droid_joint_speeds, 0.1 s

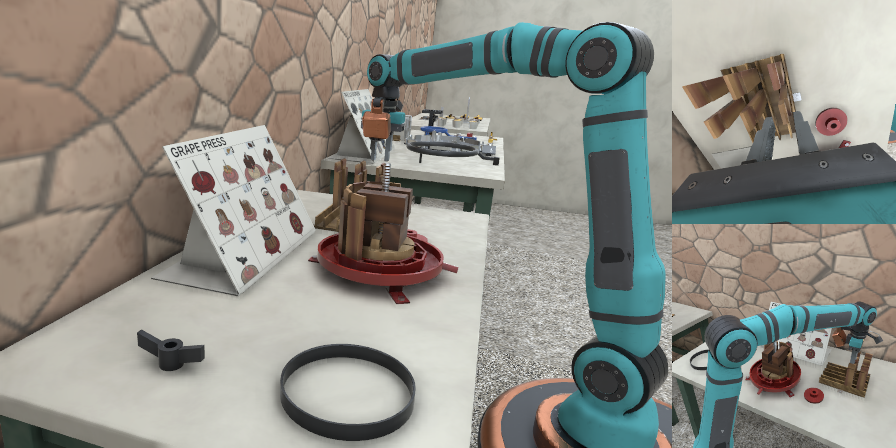R joints 37 9 90 0 80 -121, 613 -411 188, 0 0 -100, -99 10 0, 27. Base. Camera 465 962 418, 18 -94 -30, -98 -20 5

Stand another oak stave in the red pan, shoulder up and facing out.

[0.00, 0.02, 0.12, 0.00, -0.15, 0.00, 0.76, 0.000, 0.000, 0.00]
